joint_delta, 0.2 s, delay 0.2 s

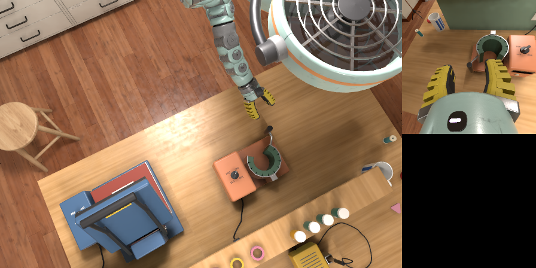R joints -87 -13 -19 25 -140 8 -86, 118 233 263, -22 79 -57, 96 26 -1, 54. Torso joints 1013. Camera 464 416 1337, -10 -18 -98, -89 45 0

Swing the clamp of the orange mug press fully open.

R500497491504482504500499 T458
